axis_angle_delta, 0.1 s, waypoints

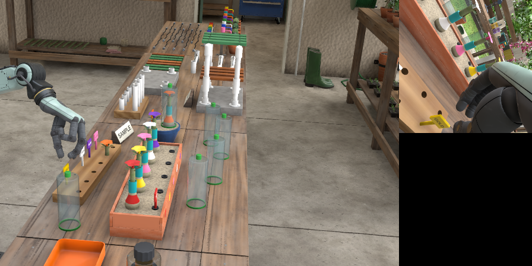R 545 -105 133, 12 -46 -88, 99 10 9, 16, tips 20 39 149, 31 74 150, 8 74 150, -14 48 79. Base. Camera 1270 -1466 817, -22 90 -37, 97 25 5

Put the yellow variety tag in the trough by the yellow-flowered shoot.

position: -0.3 0.2 -1.1; rotation: 0.36 0.93 -0.03 0.4; gripper: 1.6; thumb: 0.0 0.0 0.0; index: 0.0 0.0 0.0; middle: 0.0 0.0 0.0; ring: 0.0 0.1 0.0
base: 0.0 0.0 0.0
